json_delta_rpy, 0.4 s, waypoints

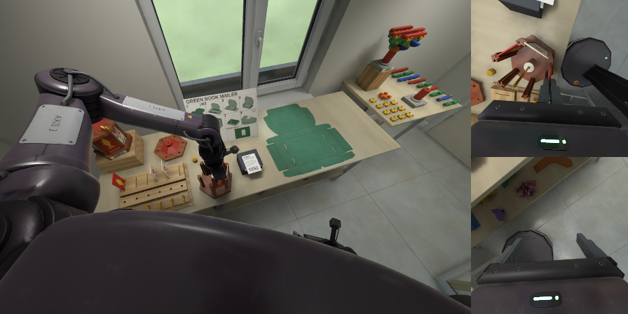R 230 -260 139, 34 0 -94, 0 -100 0, 110. L 377 151 199, -1 -1 -100, -79 -62 1, 2. Base. Camera 120 15 825, 51 11 -85, 22 -98 0

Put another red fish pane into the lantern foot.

{"right": {"position": {"x": -0.2, "y": 0.2, "z": 0.1}}, "left": {"position": {"x": -0.6, "y": 0.7, "z": -50.2}, "rotation": {"roll": -0.1, "pitch": -0.1, "yaw": 0.0}, "grip": 0.00}, "base": {"forward": -0.2, "left": -0.1, "turn_left": 0.0}}
